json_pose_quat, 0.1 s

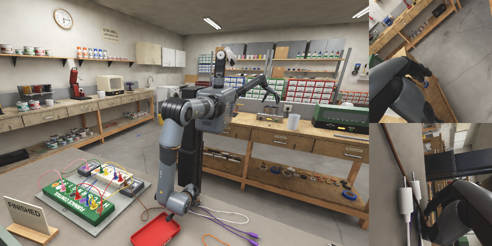R 102 -381 18, 40 57 -72, -66 72 21, 8, tips 16 29 123, 25 64 125, 6 44 75, -13 40 66. L 332 635 359, 0 0 -100, -100 0 0, 96, tips 17 13 122, 29 -106 123, 6 -107 125, -18 -107 121. Base. Camera 351 -993 634, -44 84 -32, 88 47 2
{"right": {"position": [0.102, -0.381, 0.018], "rotation": [0.300, -0.298, 0.879, 0.222], "gripper": 0.008, "thumb": [0.016, 0.029, 0.123], "index": [0.025, 0.064, 0.125], "middle": [0.006, 0.044, 0.075], "ring": [-0.013, 0.040, 0.066]}, "left": {"position": [0.332, 0.635, 0.359], "rotation": [0.000, 0.707, -0.707, 0.000], "gripper": 0.096, "thumb": [0.017, 0.013, 0.122], "index": [0.029, -0.106, 0.123], "middle": [0.006, -0.107, 0.125], "ring": [-0.018, -0.107, 0.121]}, "base": [0.000, 0.000, 0.000]}

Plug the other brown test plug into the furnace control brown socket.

{"right": {"position": [0.102, -0.380, 0.018], "gripper": 0.009, "thumb": [0.017, 0.028, 0.123], "index": [0.025, 0.065, 0.124], "ring": [-0.013, 0.040, 0.067]}}
